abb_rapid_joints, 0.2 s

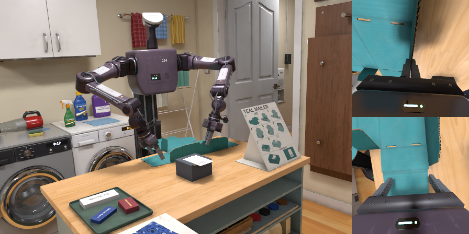R joints 68 60 -95 94 -53 10 31, 449 -219 891, -1 44 -90, 100 2 0, 100. L joints 86 27 -114 81 -47 15 58, 513 48 914, -4 -38 -92, 100 0 -5, 3. Torso joints 831. Base. Camera 1741 -858 1366, -84 50 -20, 52 85 -5
T_ROB_R: MoveAbsJ [68.1,59.7,-95.4,93.9,-52.9,9.8,30.8], vmax, fine, tool0;
T_ROB_R: g_MoveTo 100.0;
T_ROB_L: MoveAbsJ [85.7,27.0,-113.7,80.9,-46.6,15.0,57.7], vmax, fine, tool0;
T_ROB_L: g_MoveTo 2.9;
Set_torso [830.5];
Set_base [0.0,0.0,0.0];

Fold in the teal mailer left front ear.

T_ROB_R: MoveAbsJ [71.0,53.7,-96.4,87.3,-54.4,12.0,31.4], vmax, fine, tool0;
T_ROB_L: MoveAbsJ [84.4,26.4,-114.4,80.1,-45.2,13.2,57.2], vmax, fine, tool0;
T_ROB_L: g_MoveTo 0.0;
Set_torso [829.5];
